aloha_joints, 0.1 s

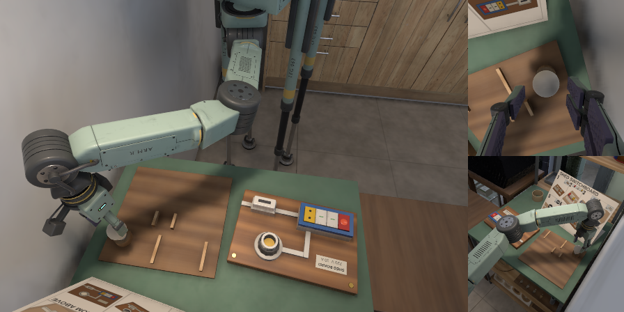R joints -31 96 77 61 91 105 -31, 867 2 890, 0 0 -100, -1 -100 0, 58. Torso joints 581. Base. Camera 947 376 1476, -52 -30 -80, -49 87 -1
[-0.534, 1.678, 1.341, 1.066, 1.582, 1.826, -0.536, 0.48, 0.581, 0.000, 0.000, 0.000]

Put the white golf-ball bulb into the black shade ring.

[-0.539, 1.669, 1.345, 1.077, 1.587, 1.816, -0.541, 0.48, 0.581, 0.000, 0.000, 0.000]
